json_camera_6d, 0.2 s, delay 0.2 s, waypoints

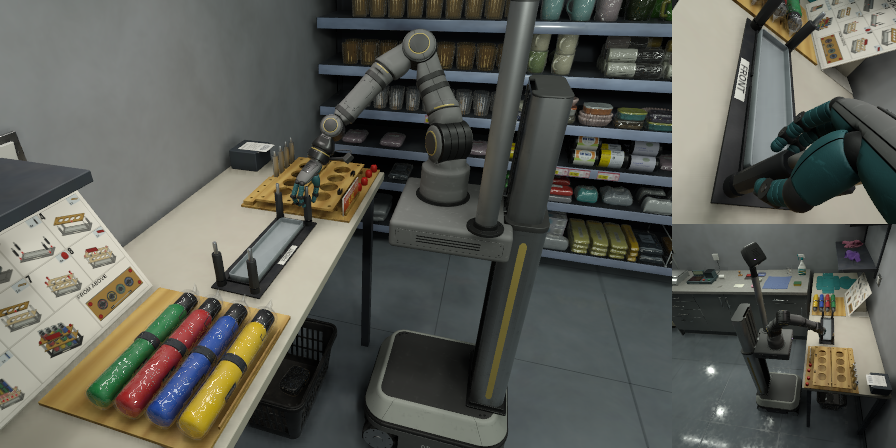R -80 -64 1274, 0 87 49, -74 33 -58, 28, tips 13 19 104, 19 58 105, 3 60 105. Base. Camera 1524, -2 -86 -51
{"arm": {"position": [-0.080, -0.064, 1.274], "rotation": [0.671, 0.369, -0.644, -0.742, 0.328, -0.585], "gripper": 0.028, "thumb": [0.013, 0.019, 0.104], "index": [0.019, 0.058, 0.105], "middle": [0.003, 0.060, 0.105]}, "base": [0.000, 0.000, 0.000]}

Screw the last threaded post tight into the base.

{"arm": {"position": [-0.085, -0.069, 1.271], "rotation": [0.994, 0.052, -0.094, -0.106, 0.627, -0.772], "gripper": 0.030, "thumb": [0.013, 0.018, 0.104], "index": [0.018, 0.060, 0.105], "middle": [0.003, 0.060, 0.104]}, "base": [0.000, -0.001, 0.000]}
